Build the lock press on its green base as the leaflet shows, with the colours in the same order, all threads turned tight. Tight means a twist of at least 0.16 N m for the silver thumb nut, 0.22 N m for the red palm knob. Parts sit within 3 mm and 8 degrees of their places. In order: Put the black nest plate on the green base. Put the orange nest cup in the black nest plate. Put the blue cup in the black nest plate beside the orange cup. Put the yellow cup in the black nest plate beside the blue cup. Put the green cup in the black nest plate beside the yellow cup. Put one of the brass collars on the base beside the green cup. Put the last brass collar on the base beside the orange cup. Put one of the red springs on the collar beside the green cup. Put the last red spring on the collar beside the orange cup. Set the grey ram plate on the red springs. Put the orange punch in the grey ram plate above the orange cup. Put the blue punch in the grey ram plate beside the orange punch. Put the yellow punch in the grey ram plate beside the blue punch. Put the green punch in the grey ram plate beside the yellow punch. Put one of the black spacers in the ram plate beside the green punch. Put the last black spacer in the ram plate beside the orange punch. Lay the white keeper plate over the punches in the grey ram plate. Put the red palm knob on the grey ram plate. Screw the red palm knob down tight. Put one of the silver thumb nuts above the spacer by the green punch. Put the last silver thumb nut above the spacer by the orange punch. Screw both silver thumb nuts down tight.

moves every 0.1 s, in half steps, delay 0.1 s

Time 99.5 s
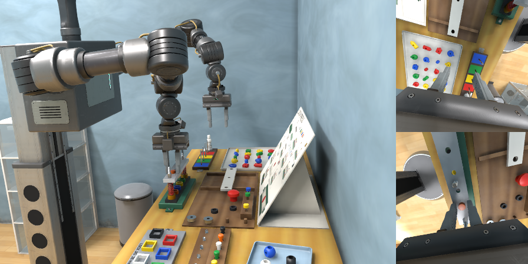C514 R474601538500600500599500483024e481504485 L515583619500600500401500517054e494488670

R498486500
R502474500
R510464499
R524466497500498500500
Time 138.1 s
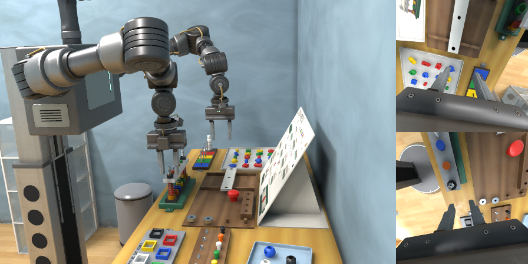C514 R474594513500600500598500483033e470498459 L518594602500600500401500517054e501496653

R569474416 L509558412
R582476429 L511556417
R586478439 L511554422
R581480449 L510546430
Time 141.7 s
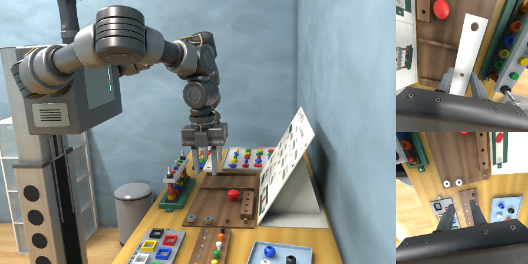C514 R501585486500600500598500483036e461494446 L505600564501600500402501518038e503502619

L396454456
L402462458
L418470463
L443488475
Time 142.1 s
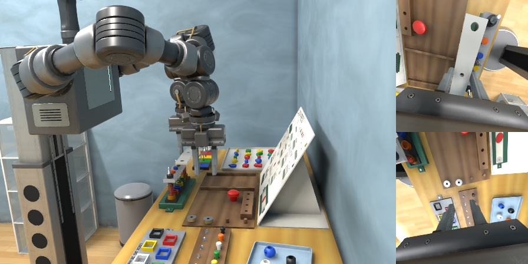C514 R501585486500600500598500483036e461494446 L484590555500600500402500518038e500497609

L469506486
L488510495500498500500
L496504500
hold
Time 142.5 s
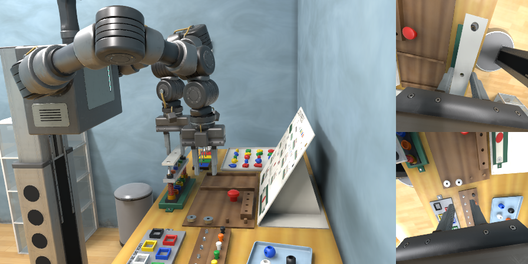C514 R501585486500600500598500483036e461494446 L476590552500600500402500517038e499497602

hold
L500506500
L500516500
L500528500
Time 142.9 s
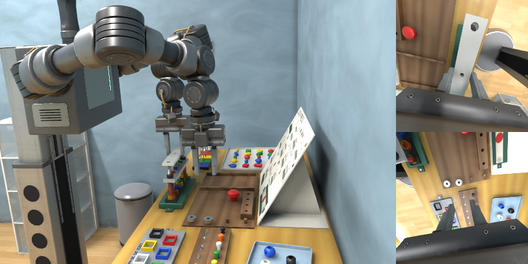C514 R501585486500600500598500483036e461494446 L476590552500600500401500517038e499497602

L500532500
L500530500
L500524500500502500500
L500514502
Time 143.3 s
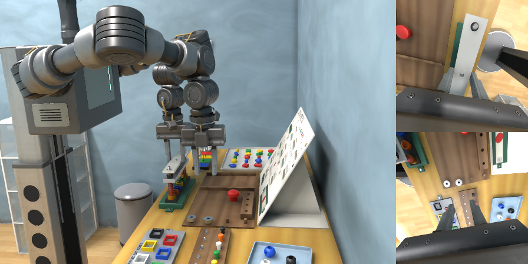C514 R501585486500600500598500483036e461494446 L476597551500600500401500517038e499502601

hold
hold
hold
L500500500500500500510
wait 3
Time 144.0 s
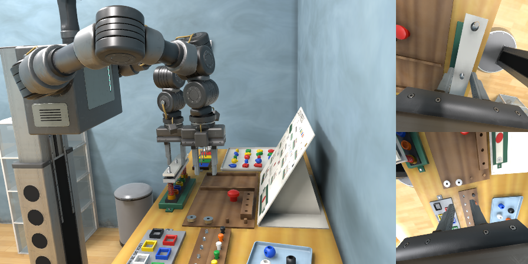C514 R501585486500600500598500483036e461494446 L476599552500600500402500518038e499504601

hold
hold
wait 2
R502502504500504500503 L500494502500498500500
R505506512500510500500 L502482504500496500500
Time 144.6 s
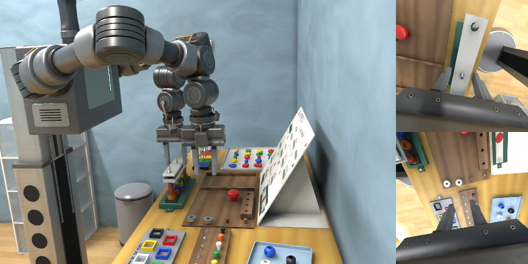C514 R501585486500600500598500483036e461494446 L476599552500600500402500518048e499504601

R512516527500520500504 L507474514500486500500
R521526545500534500500 L518474531500472500500
R528538564500548500503 L531478552500454500500
R537546578500560500500 L542482571500438500500e515478579
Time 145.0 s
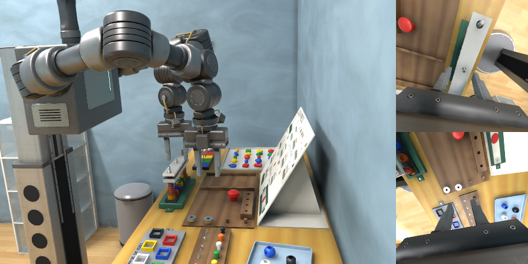C514 R503589492500600500595500468040e465497451 L477594555500600500400500507048e500501605

R543552589500568500500 L549486583500428500503e513472591
R543552591500570500500 L549486587500426500500
R543554593500570500505 L549484587500422500500
R543554591500570500500 L549486587500422500500
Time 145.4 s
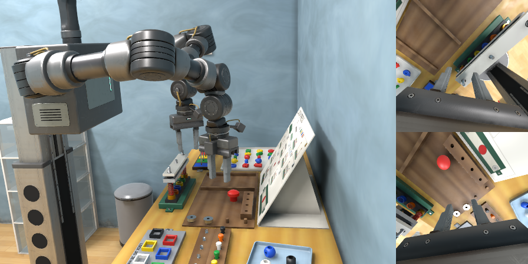C514 R512599509500600500570500429043e475506466 L487591571500600500409500459051e503496623

R539550584500566498500 L551486587500422500500e494486600
R532542570500556498500 L551486587500422500500e485470589
R525530552500542498500 L549484585500424500500e481472585
R516520533500528500500 L549484585500424500503e479486587
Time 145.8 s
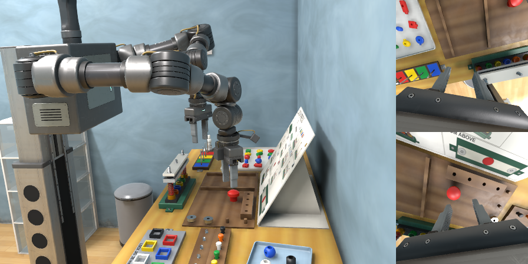C514 R520610526500600500531500405048e482518485 L498588589500600500445500416051e502493644

R509510519500514500503 L549484585500424500500
L551484585500422500500
R502500502500502498500 L545486579502430500500
L536490564502442500500
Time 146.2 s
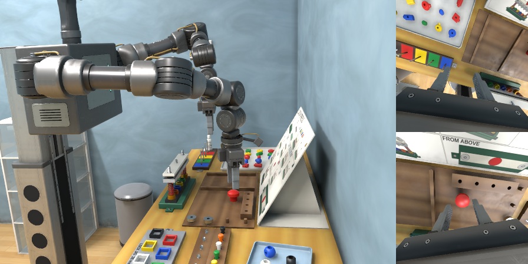C514 R522612531499600500518500402050e483521492 L509585607500600499499499400054e497492662

L527492546502458500500
L518494531500472500500
L511496517500484500500
hold
